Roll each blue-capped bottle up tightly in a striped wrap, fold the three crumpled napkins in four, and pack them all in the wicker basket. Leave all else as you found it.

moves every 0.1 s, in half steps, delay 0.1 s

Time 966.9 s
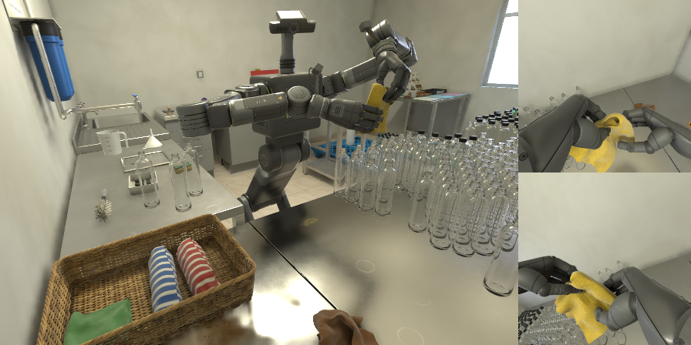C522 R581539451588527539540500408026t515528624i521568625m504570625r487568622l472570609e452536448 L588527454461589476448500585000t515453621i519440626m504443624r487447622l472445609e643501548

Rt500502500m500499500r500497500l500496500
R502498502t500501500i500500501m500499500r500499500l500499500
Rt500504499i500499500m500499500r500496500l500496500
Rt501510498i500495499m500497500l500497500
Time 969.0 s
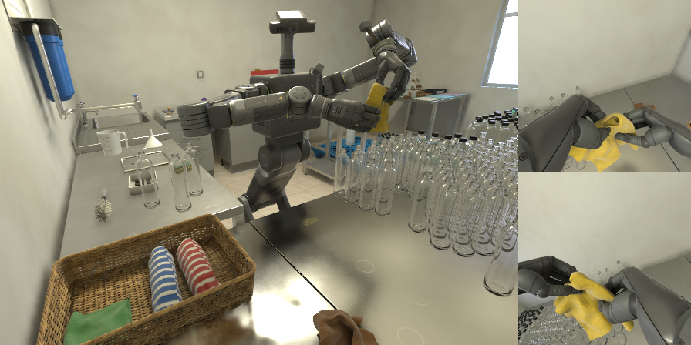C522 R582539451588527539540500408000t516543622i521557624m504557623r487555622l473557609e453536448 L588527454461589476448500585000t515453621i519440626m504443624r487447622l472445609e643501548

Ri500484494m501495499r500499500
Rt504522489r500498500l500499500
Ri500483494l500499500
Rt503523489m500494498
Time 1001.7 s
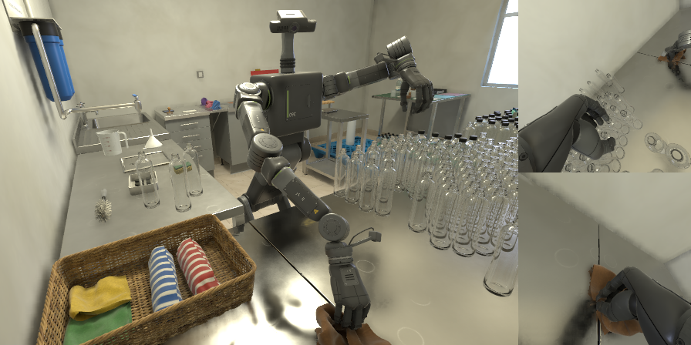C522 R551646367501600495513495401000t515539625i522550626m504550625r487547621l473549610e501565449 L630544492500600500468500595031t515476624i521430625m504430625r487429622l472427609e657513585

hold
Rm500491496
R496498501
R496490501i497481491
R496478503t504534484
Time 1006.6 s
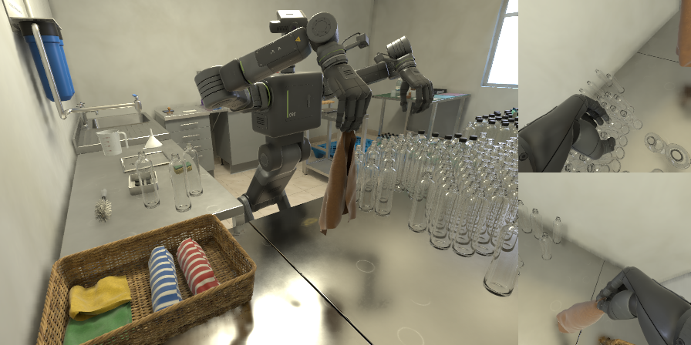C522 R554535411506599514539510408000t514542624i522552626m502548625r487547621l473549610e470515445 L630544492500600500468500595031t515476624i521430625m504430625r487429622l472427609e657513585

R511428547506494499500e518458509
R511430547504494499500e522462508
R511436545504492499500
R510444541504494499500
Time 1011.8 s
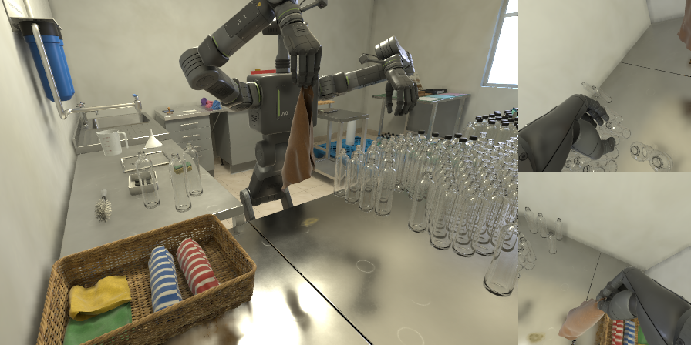C522 R532513434509598518531514406000t514542624i522552626m502549625r487547621l473549610e455503468 L614544487500600500484500599031t515477624i521430625m504430625r487429622l472427609e656513574

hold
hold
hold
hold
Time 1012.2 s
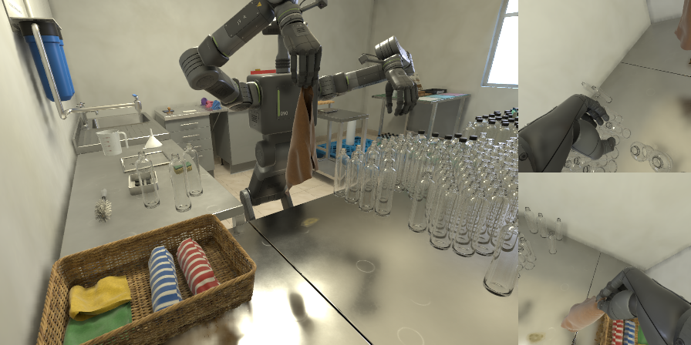C522 R532513434509598518531514406000t514542624i522552626m502549625r487547621l473549610e455503468 L614544487500600500484500599031t515477624i521430625m504430625r487429622l472427609e656513574

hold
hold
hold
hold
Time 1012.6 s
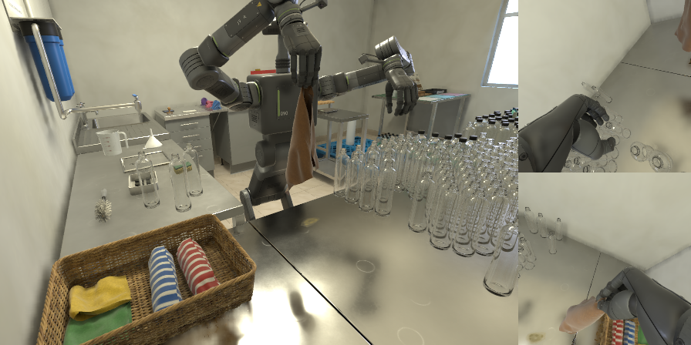C522 R532513434509598518531514406000t514542624i522552626m502549625r487547621l473549610e455503468 L614544487500600500484500599031t515477624i521430625m504430625r487429622l472427609e656513574

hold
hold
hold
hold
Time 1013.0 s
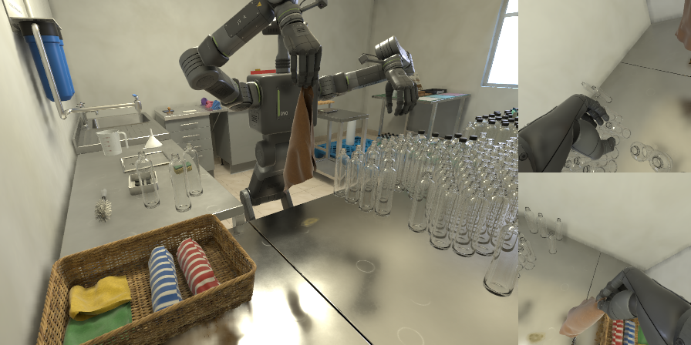C522 R532513434509598518531514406000t514542624i522552626m502549625r487547621l473549610e455503468 L614544487500600500484500599031t515477624i521430625m504430625r487429622l472427609e656513574

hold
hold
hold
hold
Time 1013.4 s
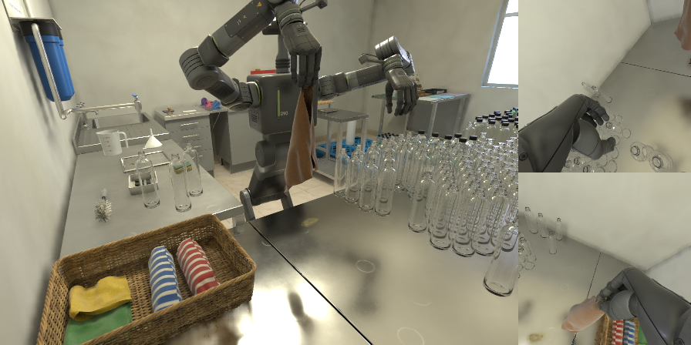C522 R532513434509598518531514406000t514542624i522552626m502549625r487547621l473549610e455503468 L614544487500600500484500599031t515477624i521430625m504430625r487429622l472427609e656513574

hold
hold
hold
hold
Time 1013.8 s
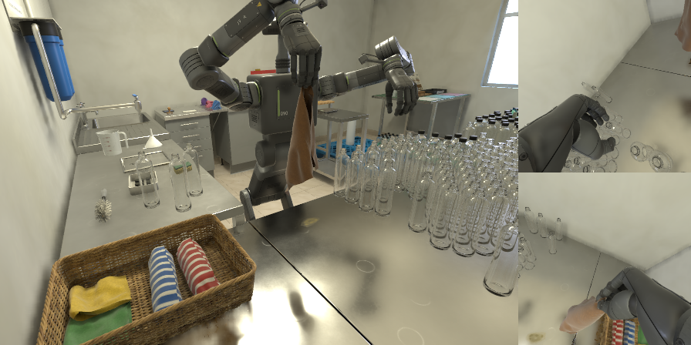C522 R532513434509598518531514406000t514542624i522552626m502549625r487547621l473549610e455503468 L614544487500600500484500599031t515477624i521430625m504430625r487429622l472427609e656513574

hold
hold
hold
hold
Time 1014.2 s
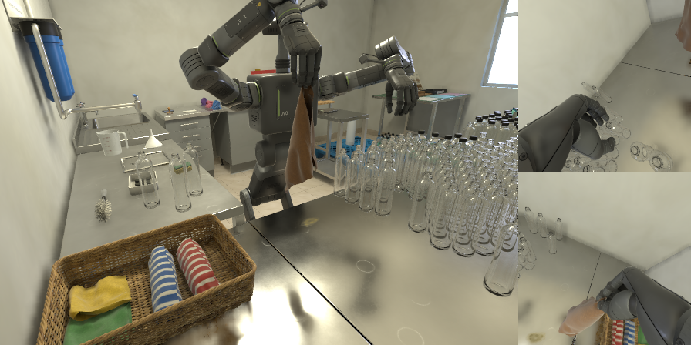C522 R532513434509598518531514406000t514542624i522552626m502549625r487547621l473549610e455503468 L614544487500600500484500599031t515477624i521430625m504430625r487429622l472427609e656513574

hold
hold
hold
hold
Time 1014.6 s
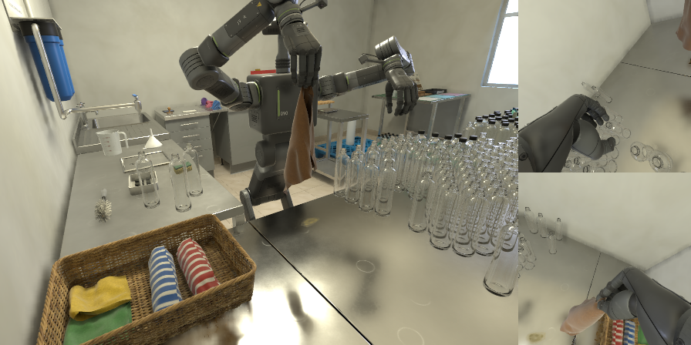C522 R532513434509598518531514406000t514542624i522552626m502549625r487547621l473549610e455503468 L614544487500600500484500599031t515477624i521430625m504430625r487429622l472427609e656513574

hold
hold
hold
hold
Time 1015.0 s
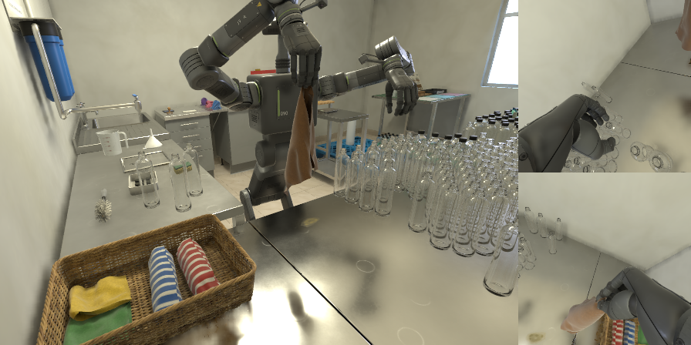C522 R532513434509598518531514406000t514542624i522552626m502549625r487547621l473549610e455503468 L614544487500600500484500599031t515477624i521430625m504430625r487429622l472427609e656513574

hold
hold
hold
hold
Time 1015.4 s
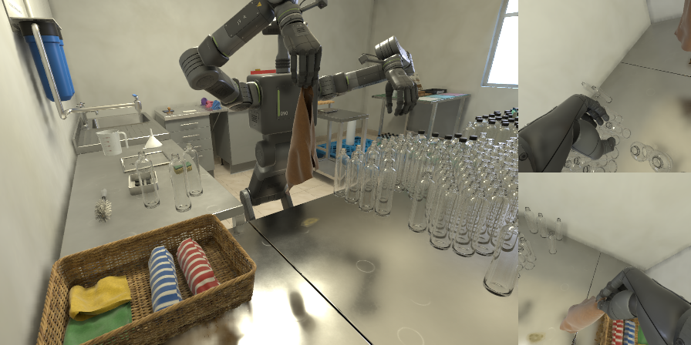C522 R532513434509598518531514406000t514542624i522552626m502549625r487547621l473549610e455503468 L614544487500600500484500599031t515477624i521430625m504430625r487429622l472427609e656513574

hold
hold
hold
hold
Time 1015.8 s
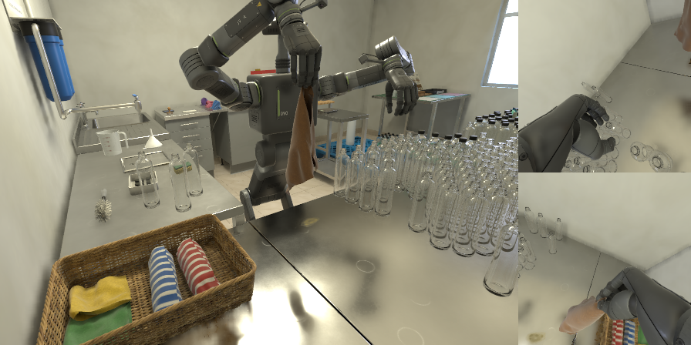C522 R532513434509598518531514406000t514542624i522552626m502549625r487547621l473549610e455503468 L614544487500600500484500599031t515477624i521430625m504430625r487429622l472427609e656513574

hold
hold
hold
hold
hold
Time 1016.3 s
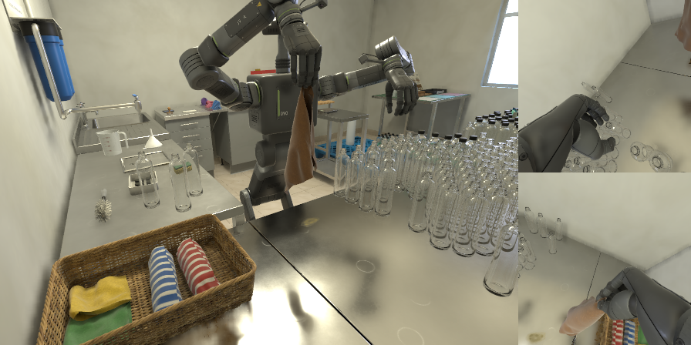C522 R532513434509598518531514406000t514542624i522552626m502549625r487547621l473549610e455503468 L614544487500600500484500599031t515477624i521430625m504430625r487429622l472427609e656513574

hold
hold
R498498502498496500500 L496498501498500502500
R498498502498490500500 L495498497497498507500
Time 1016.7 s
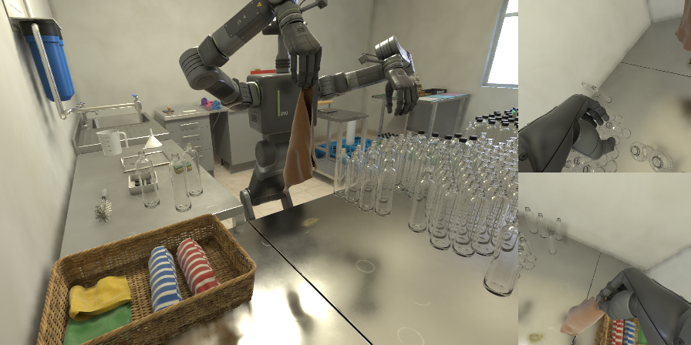C522 R532513434509598518531514406000t514542624i522552626m502549625r487547621l473549610e455503468 L614544487500600500484500599031t515477624i521430625m504430625r487429622l472427609e656513574

R498496502496484499500 L493500493498496511500
R500496502496480499500 L490500490496496513500i500499500r500501500
R501496504494478499500 L485502487495496515500i500501500
R501498504494474499500 L485502487495494517500i500501500
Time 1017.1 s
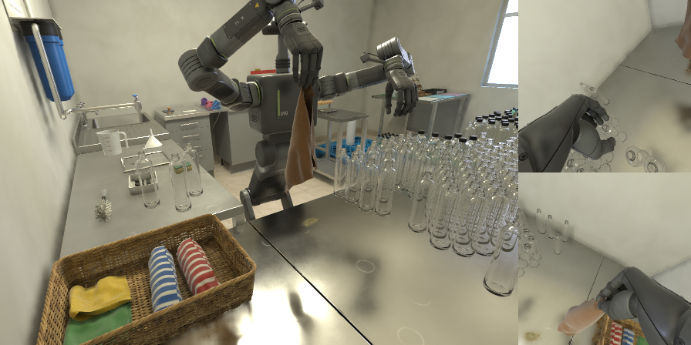C522 R532513434507598516542511410000t514542624i522552626m502549625r487547621l473549610e454504468 L612545485492600498482501598032t515476624i521430625m504430625r487430622l472427609e656514574

R499496504493472497500 L483502487496494519500
R501496504493472497500 L483502487496496519500
R499498504493474497500 L483504485494496520500
R501498504494474499500 L485504485494496520500t500499500i500499500l500501500
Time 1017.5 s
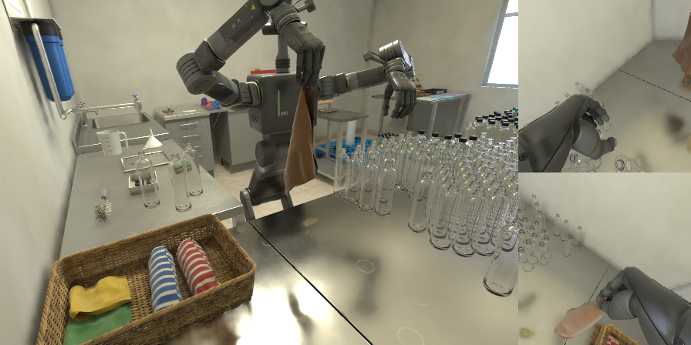C522 R532513434506599513558507419000t514542624i522552626m502549625r487547621l473549610e453506468 L609546482480598494478501598031t515476624i521431625m504430625r487430622l472427609e656516573

R501496504494472499500 L485504485494496520500i500500501
R501496504493472497500 L483504485496496519500
R499496504493472497500 L480506484496496519500i500501500
R498498502493472497500 L478506484494496520500
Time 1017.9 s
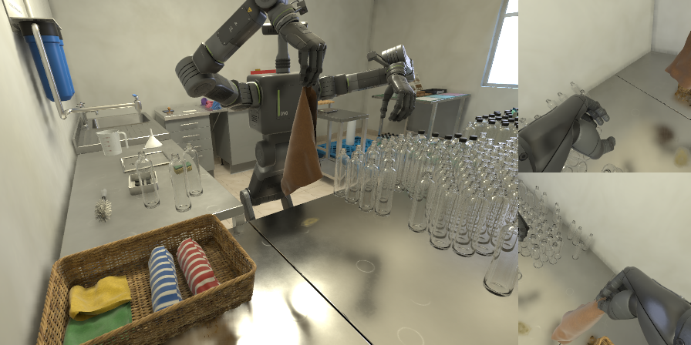C522 R533513434505599509573503431000t514542624i522552626m502549625r487547621l473549610e452508467 L605547478467594490475501597030t515476624i521430626m504430625r487430622l472428609e657519573

R500498502495472497500 L480506484494496520500
R501498504495474497500e494504501 L480506484496496521500m500501500
R501496504495474497500 L480506482496496521500
R499496504495472497500 L478508482494496522500
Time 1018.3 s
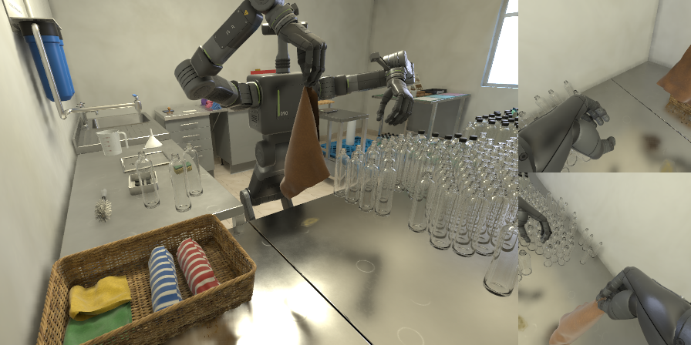C522 R533513434505600506584499446000t514542624i522551626m502549625r487547621l473549610e451510467 L600548474454588487472500596030t515476624i521431625m504431625r487430622l472428609e657522571

R499496504495472497500 L478508480494496522500e501512494
R501498504495472497500 L476510480494496522500i500501500r500501500l501501500
R500496502497472496500 L478508480496496519500i500501500
R500498502497472496500 L476510482496498519500i500501500
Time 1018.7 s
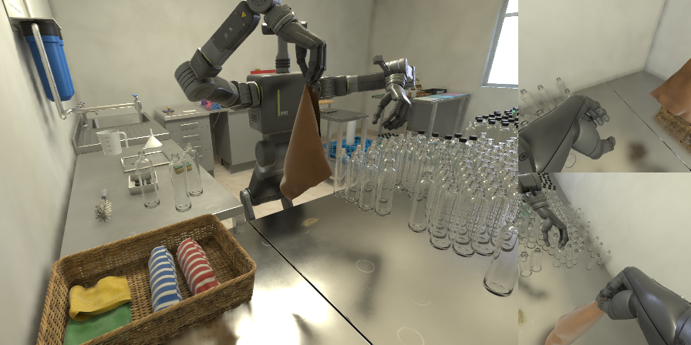C522 R533512434506600504593496464000t514542624i522551626m502549625r487547621l473549610e451512466 L595550470442580482470500595029t515476624i521432625m504431625r487431622l472428609e657524569

R501496504497472496500 L478508480494498520500i500499500
R501498504497472496500 L476510482494500522500i500499500
R499498504497472495500 L476510480494500522500
R499498504497472495500 L476512480494502520500i500501500
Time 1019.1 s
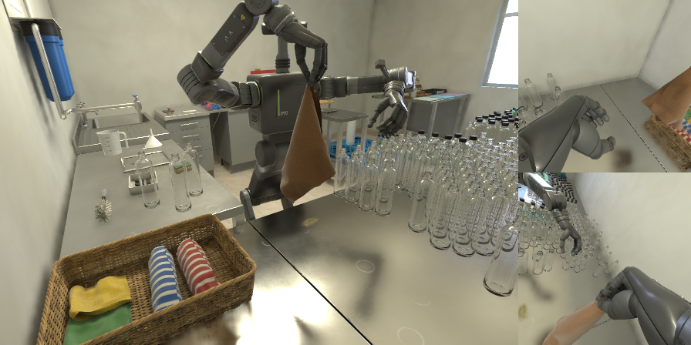C522 R533512434508600504598493483000t514542624i522551626m502549625r487547621l473549610e453513465 L590552465432570479469498595029t515476624i521431625m504431625r487431622l473429609e657528567

R498498502497472496500 L476512480494502520500t500499500
R500496502497472496500 L476512480494502520500
R501496504499472496500 L476512480492502522500
R501498504499472494500 L476512480492502522500
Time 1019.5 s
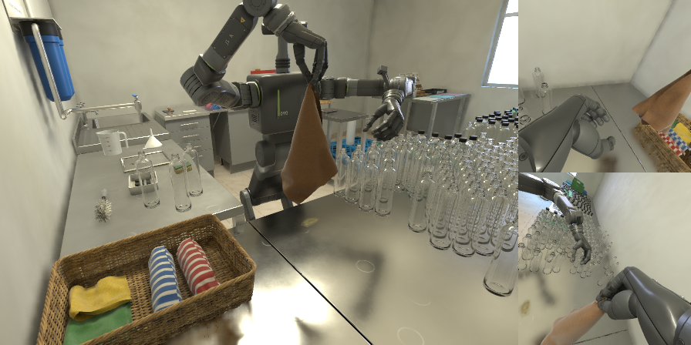C522 R533512434511599504599489503000t514543624i522551626m502549625r487547621l473549610e456515464 L585554461422559478471498596028t515475624i521432625m504431625r487431622l473429609e656533563

R501498504499474494500 L476514480494502520500
R500498502497472495500 L474514481494504520500l500501500e492524481
R500496502497472496500 L474514481492504520500m500501500
R500498502499472496500 L476514480492504520500
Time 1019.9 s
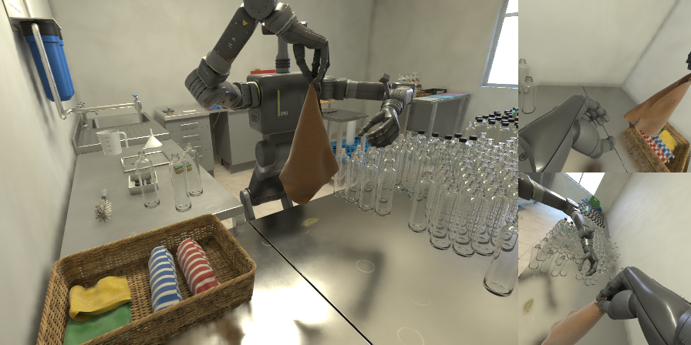C522 R534512434513599505597486522000t513543624i522551626m502549625r487547621l473549610e459516463 L580557456414546477474499596028t515475624i521432625m504431625r487431622l473429609e654539560

R501496504499474496500 L476512480494504520500
R501498504499478496500 L478510482495504517500
R501498504499482496500 L481508487495502513500
R498498502500486498500 L488506492496502509500
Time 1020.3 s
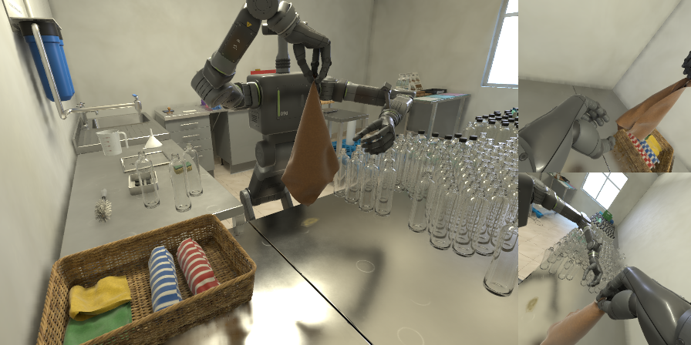C522 R534512435515599507591483538000t513543624i522551626m502549625r487547621l473549610e464516462 L575559452409534478477499597028t515475624i521432625m504432625r487431622l473430609e652546556

hold
hold
Rm503491495
L498498502
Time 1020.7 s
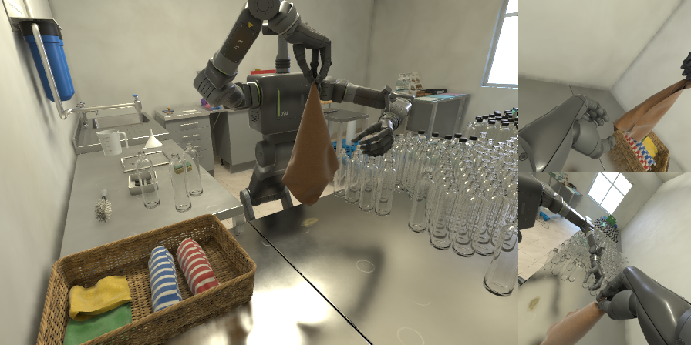C522 R534512435515599508589483542000t513543624i522551626m502549625r487547621l473549610e466515462 L574560451407531478477500597028t515475624i521432625m504432625r487431622l473430609e650549554

hold
hold
hold
hold
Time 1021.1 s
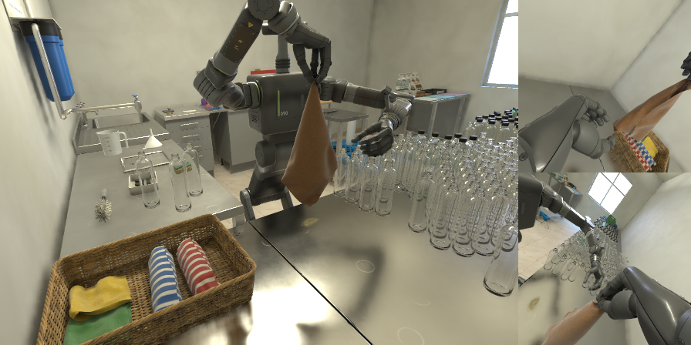C522 R534512435515599507589483542000t514543624i522551626m505550626r487547621l473549610e466515462 L574560451408531478477500597028t515475624i521432625m504432625r487431622l473430609e650549554

hold
hold
hold
hold
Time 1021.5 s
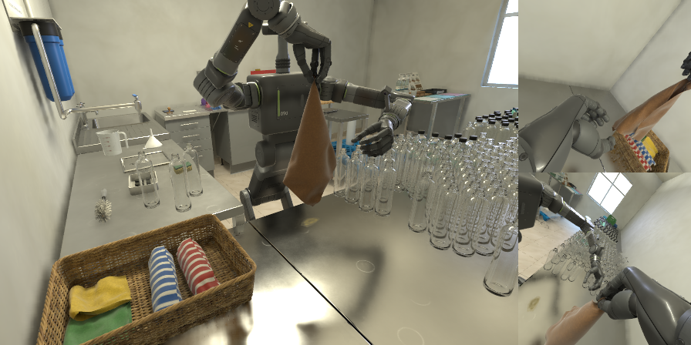C522 R534512435515599507589483542000t514543624i522551626m505550626r487547621l473549610e466515462 L574560451408531478477500597028t515475624i521432625m504432625r487431622l473430609e650549554

hold
hold
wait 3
R501498504500502500500 L498498502
R501496504500506502500e493494504 L494498501
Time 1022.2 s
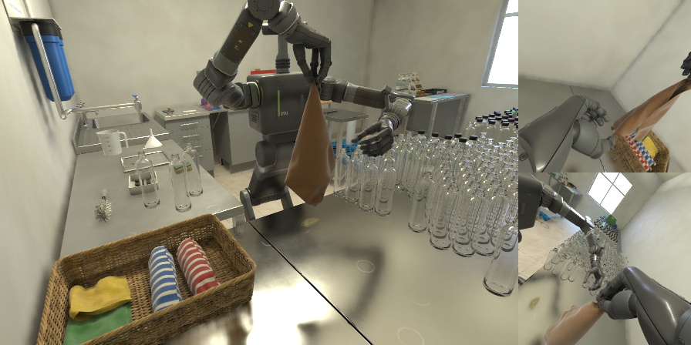C522 R534512435515599507589483542000t514543624i522551626m505550626r487547621l473549610e466515462 L574560451408531478477500597028t515475624i521432625m504432625r487431622l473430609e650549554

R501496504501510504500 L492500500
R499494504501514506500 L489500498
R500496502501516506500 L489500496
R500494502501518506500 L489500496500502500500
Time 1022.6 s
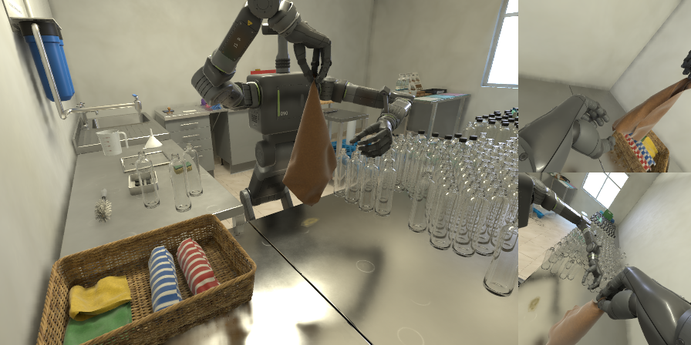C522 R534512435513599507593485535000t514543624i522551626m505550626r487547621l473549610e464514462 L572560450407531478477500597028t515475624i521432625m504432625r487431622l473430609e650549553

R500494502502518508500 L489502496
R501494504504518507500 L487502496
R501494504504518507500 L487500496
R501494504502520508500 L487502496498502500500
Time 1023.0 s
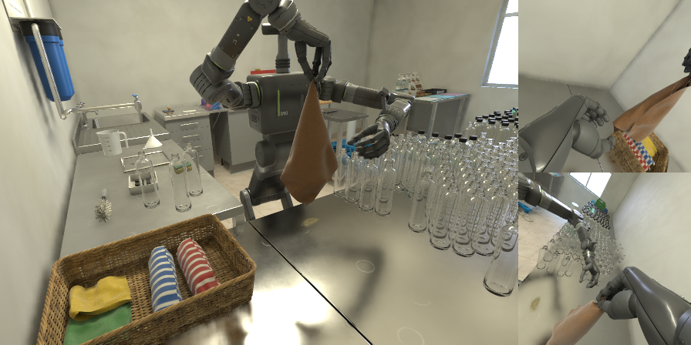C522 R534511435509599508597490523000t514543624i522551626m505550626r487547621l473549610e463513463 L570561449407531479478500598028t515475624i521432625m504432625r487431622l473430609e649550551

R501494504502520508500 L489502496
R500496502502518508500 L489502496
R500496502502518508500 L489500496500500500500
R500494502502518508500 L487502496
